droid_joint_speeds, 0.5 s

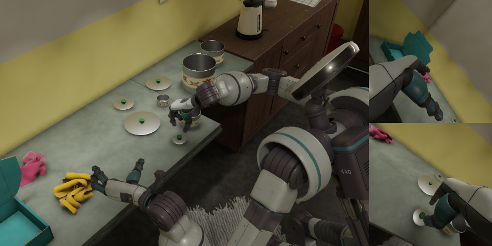R joints 111 10 -74 111 40 -99 74, 663 215 90, 6 1 -100, 97 24 6, 23, tips 21 28 153, 22 88 155, 9 55 93. L joints 27 37 82 133 73 -84 79, 412 648 313, 88 -43 -20, -43 -90 6, 119, tips 21 13 152, 30 -130 154, 6 -130 154. Torso joints 283. Base. Camera -382 1009 1205, 60 -47 -64, -62 -79 0

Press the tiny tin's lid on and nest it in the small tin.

[-0.08, 0.02, -0.08, -0.01, -0.10, 0.08, 0.01, 0.84, 0.001, 0.006, -0.001, 0.001, -0.005, 0.000, 0.000, 0.000, -0.003, 0.00, 0.00, 0.00, 0.00, 0.00, 0.00, 0.00, 0.00, 0.000, 0.000, 0.000, 0.000, 0.000, 0.000, 0.000, 0.000, 0.000, 0.001, 0.000, 0.000, 0.000]
